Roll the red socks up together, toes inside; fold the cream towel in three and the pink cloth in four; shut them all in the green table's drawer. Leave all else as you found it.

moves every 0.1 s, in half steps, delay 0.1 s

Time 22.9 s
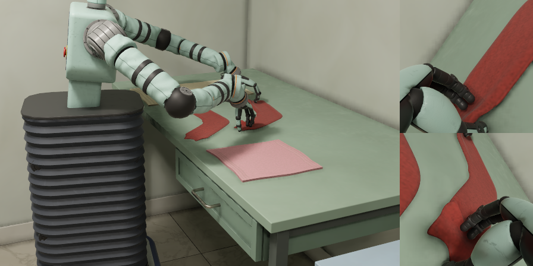C519 R540658715503600503562496579044t513511605i518567606m504567605e484612634 L554658794513599500401513499028t513480604i518440605m504440605e462600832

Rt499495500m500499500 Lt499507501
Rt499496500 Lt499507501
Rt499497500 Lt499508501
hold
Rt499498500 L498506502
L498508502
Rt499499500
hold
Rt499499500
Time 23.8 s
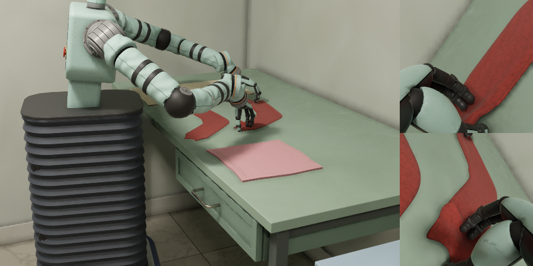C519 R540658715503600503562496579043t513511605i518566606m504566605e485612634 L554658794513599500401513499029t513481605i518440605m504440605e463600831

Lt499508500
R500502500t500504500i500495500m500496500 L498508500t500498500i500503500m500504500
R503504505t500505500m500495500 L504506501t500496500i500504500
R505506507i500494500m500495500 L508506502t500497500i500504500m500504500
R505506507i500494500m500495500 L508506502t500495500i500504500m500504500
R505506507i500494500m500495500 L508506502t500495500i500504500m500504500
R505506505i500494500m500495500 L508506500i500504500m500504500
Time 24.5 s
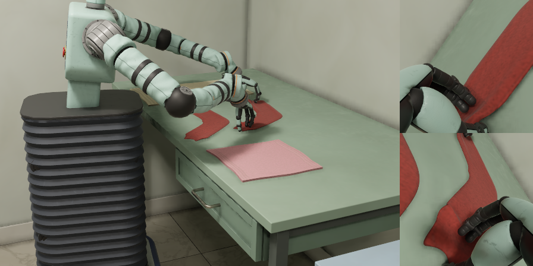C519 R541658716502600503562496579037t512510605i518559606m504560605e485612635 L555658794513599500401513499022t513480604i518445605m504445605e464600830

R505506505t500501500i500494500m500495500 L506506499t500495500i500504500m500505500
R505506505i500494500m500495500 L506506501t500495500i500504500m500505500
R505506505i500494500m500495500 L506506501t500495500i500504500m500505500
R505506505i500493500m500495500 L504504501t500495500i500504500m500505500
R503506505i500493500m500495500 Lt500495500i500505500m500505500
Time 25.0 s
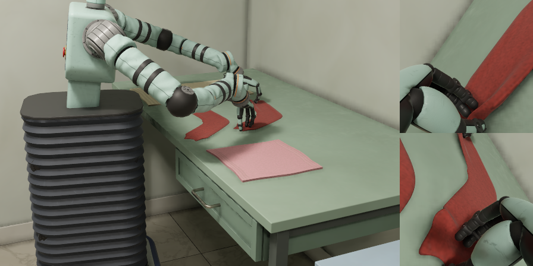C519 R542658717503600503562496579030t512508605i518550606m504552605e486612637 L557658794513599500401513499011t512475605i518451605m504452605e465600829

R503506505i500493500m500496501 L502504500t500494500i500505500m500505500
R504506503i500493499m500496500 Lt500494500i500505500m500505500
R502506502i500493498m500495500 Lt500494500i500505500m500505500
Rm500495500 Lt500493500i500506499m500505500
Rm500495500 Lt500492499i500506498m500505499
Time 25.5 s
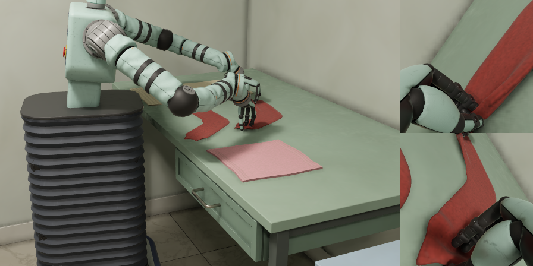C519 R543658718503600503562496579022t512507605i518540605m504544605e487612638 L557658794513599500401513499000t512470606i518457606m503457606e465600829

Rm500496500 L500506502t501490497m500505498
Rt501508500i500501501m500501500 Lt502483494i499509496m501507496
Rt501515499i499497499m500499499 Lt502477491i498513494m501509495
Rt501522497i499492497m500497498
R498496500t502525496i499490495m500494498 L496496499
